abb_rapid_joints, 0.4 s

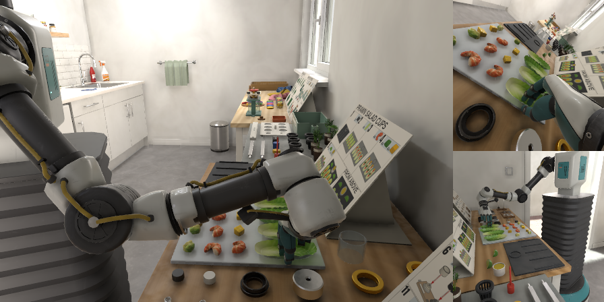R joints 32 25 73 65 -92 -71, 524 -301 26, 4 10 -99, 34 93 11, 5, tips 15 35 125, 24 57 126, 6 55 125, -10 40 66, -21 39 60. Torso joints 347. Base. Camera 260 -758 434, 27 91 -32, 96 -29 -2
MoveAbsJ [31.7,25.5,73.2,64.5,-91.8,-71.0], vmax, fine, tool0;
g_MoveTo 5.5;
Set_thumb [15.3,35.2,124.7];
Set_index [24.4,56.6,126.4];
Set_middle [6.0,54.8,125.4];
Set_ring [-9.6,40.1,65.7];
Set_little [-21.4,38.9,60.0];
Set_torso [346.8];
Set_base [0.0,0.0,0.0];

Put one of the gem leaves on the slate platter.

MoveAbsJ [31.7,25.4,73.0,64.3,-91.8,-71.2], vmax, fine, tool0;
g_MoveTo 0.3;
Set_thumb [15.8,46.4,121.6];
Set_index [23.0,49.7,123.7];
Set_middle [6.0,51.0,123.2];
Set_ring [-9.6,40.1,63.2];
Set_little [-21.0,38.9,57.4];
